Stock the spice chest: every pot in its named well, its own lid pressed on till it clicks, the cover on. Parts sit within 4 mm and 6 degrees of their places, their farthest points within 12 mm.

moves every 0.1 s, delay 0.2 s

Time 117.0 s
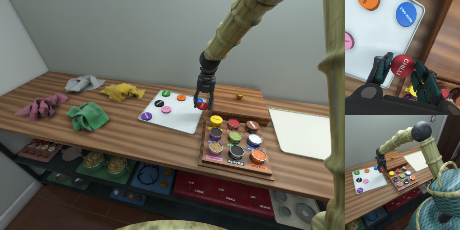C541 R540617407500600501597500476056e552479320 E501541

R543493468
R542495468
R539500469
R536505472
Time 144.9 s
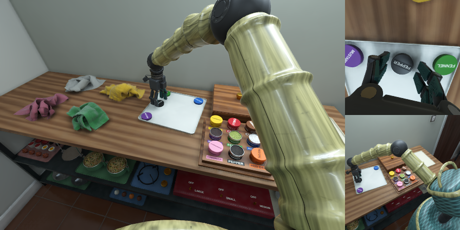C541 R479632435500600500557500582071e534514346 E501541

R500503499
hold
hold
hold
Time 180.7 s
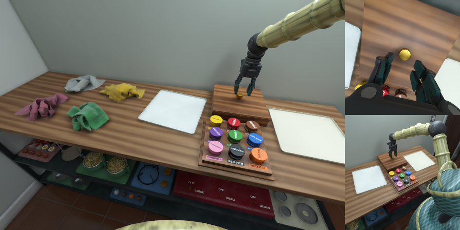C541 R593608426500600499597500477052e601491319 E501541

hold
hold
hold
hold
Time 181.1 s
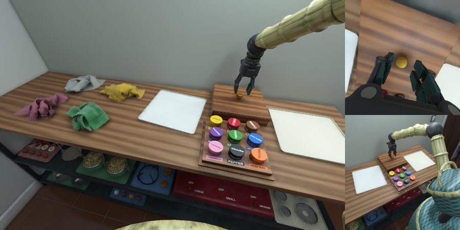C541 R594609429500600500597500477052e601495323 E501541

hold
R499508501
R498515501
R499519501
R500516500
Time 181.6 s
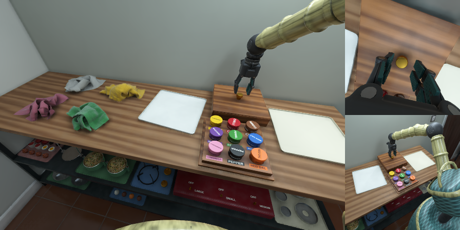C541 R594610430500600500597500477052e601495324 E501541

R499510500
R499505500500500500470
hold
R500501500
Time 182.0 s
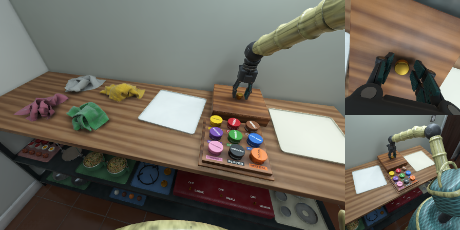C541 R594617430500600500597500477052e601498326 E501541

hold
hold
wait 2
R500490500
R500479500
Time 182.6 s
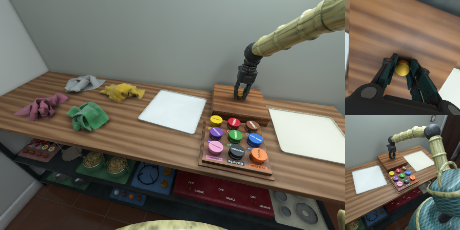C541 R594618430500600500597500477033e601498327 E501541

R499465500
R498456498e500485486
R497456494e501483483
R495463488e500481482
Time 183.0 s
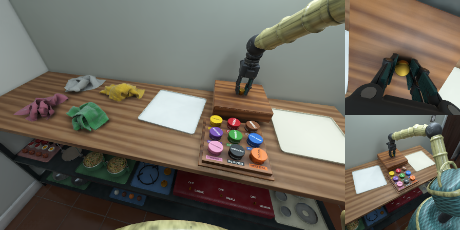C541 R594608430500600500597500477033e600495324 E501541

R490475475e500477477
R485486462e500474471
R483493455e500474469
R483496454e499476470
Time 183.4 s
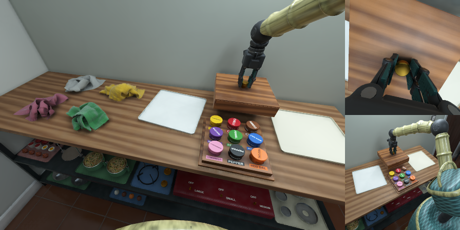C541 R591596422500600500597500477033e600486315 E501541

R483498454e498478471
R483498454e498480471
R482497454e497480471
R482497454e496481471
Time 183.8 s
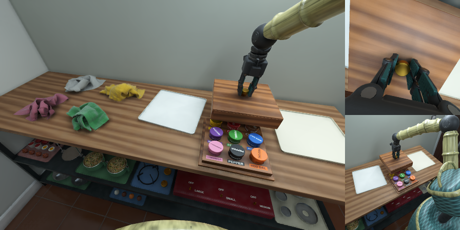C541 R583595402500600500597500477033e600475301 E501541

R483497454e495483471
R483497454e494484471
R483497454e494485471
R483498456e494486472
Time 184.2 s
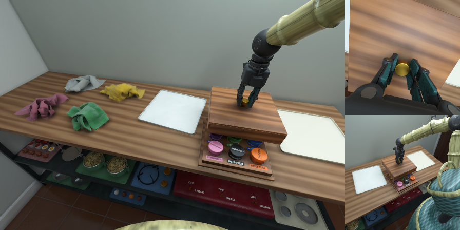C541 R576595382500600501597500477033e598467288 E501541

R485501461e493490478
R488505469e494493485
R492511481e496498497
R496515491e497502507
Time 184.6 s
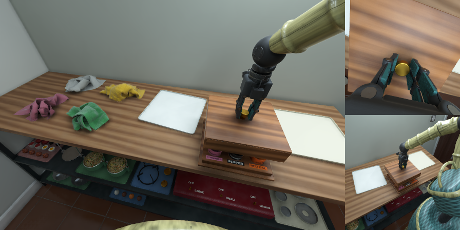C541 R569596364500600500597500477033e595460276 E501541

R498517497e497504512
R499517499e497505514
R500515500e498505513
R500512499e498504511
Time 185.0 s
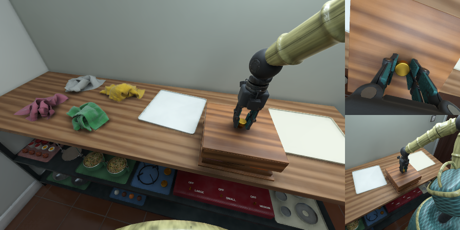C541 R567604360500600500597500477033e593460277 E501541

R500506499e498502505
Re500501501
hold
R499498500
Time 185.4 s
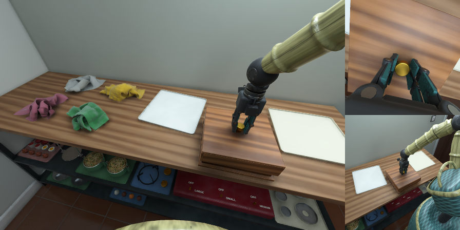C541 R568609360500600500597500477033e592462282 E501541

hold
R500499500501501500500
R500501500502501500500
R499502499
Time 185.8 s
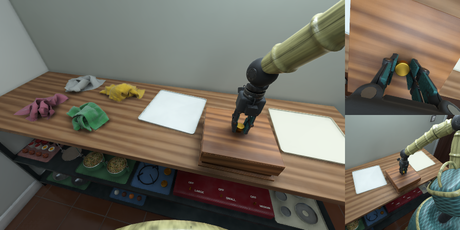C541 R568609360500600500597500477033e592462282 E501541

R499503499
R499503500
R500503500
R500502500
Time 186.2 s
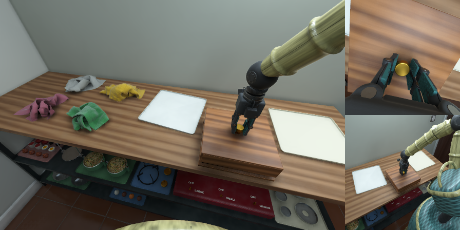C541 R568611360500600502597500476033e591462283 E501541

R499502500
R499503499
R500503499
R500503500
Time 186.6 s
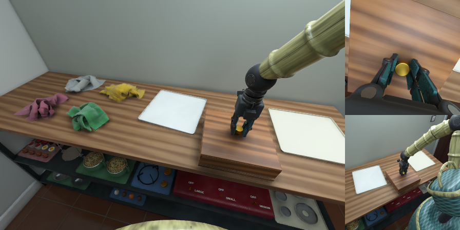C541 R567614360500600502597500476033e591463285 E501541

R500503500
R499503500
R499503499
R500498499
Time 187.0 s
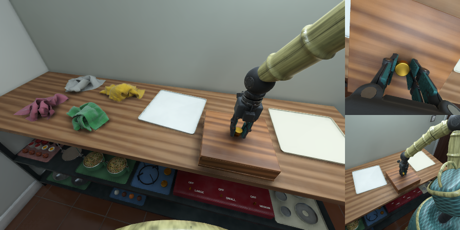C541 R568616360500600502597500476033e590463287 E501541

hold
hold
hold
R499498500
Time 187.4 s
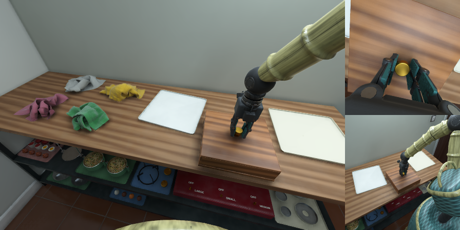C541 R568615360500600502597500476033e590463287 E501541

hold
R499500500500500500512
hold
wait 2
R500496499500500500535
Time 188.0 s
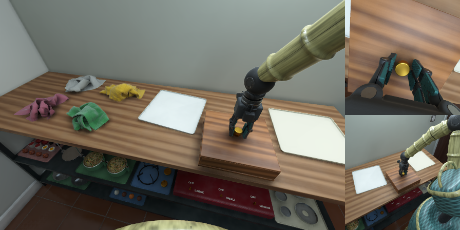C541 R568616360500600502597500476045e590464287 E501541

R500488499
R500477500
R499465500
R499458500
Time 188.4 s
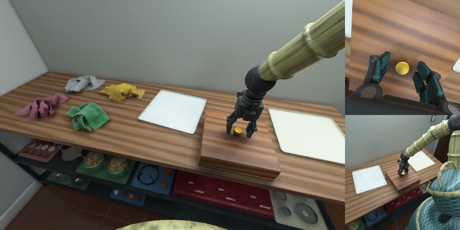C541 R568613360500600502597500476078e590463285 E501541

R500457500e507491469
R500462500e507494473
R500473500e504496482
R500483501e502497490
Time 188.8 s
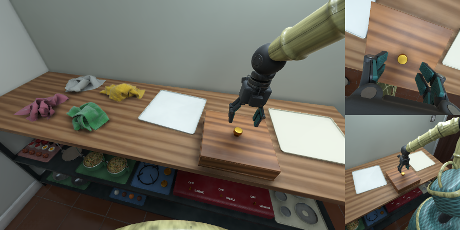C541 R568596360500600502597500476080e593458272 E501541

Re501499496
R499499500
hold
hold
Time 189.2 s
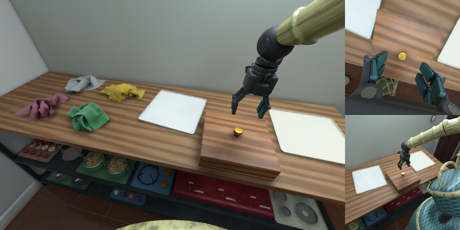C541 R568588360500600502597500476080e594457267 E501541

hold
hold
hold
hold
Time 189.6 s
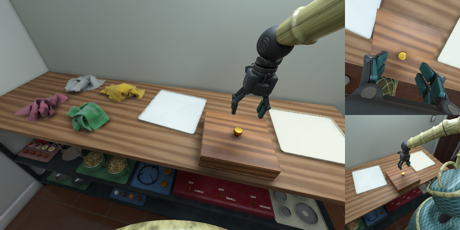C541 R568588360500600502597500476080e594457267 E501541

hold
hold
hold
hold
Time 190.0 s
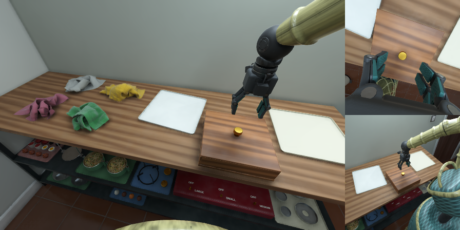C541 R568588360500600502597500476080e594457267 E501541

done
